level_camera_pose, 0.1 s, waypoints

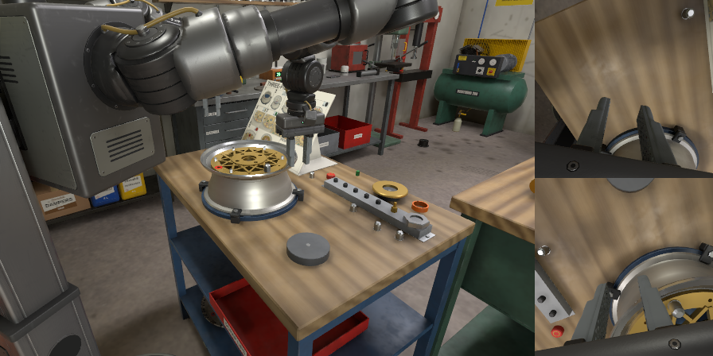R 78 311 759, -1 100 0, -93 0 -37, 32. L -206 290 1175, 0 100 -9, 100 0 1, 32. Base. Camera 477, 0 43 90, 100 1 0
R519578440499600500407500463032 L448572544500600491600500501032 B500500500

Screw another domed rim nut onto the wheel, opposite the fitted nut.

R533583434500600500435500424032 L454582553503599512597500475032
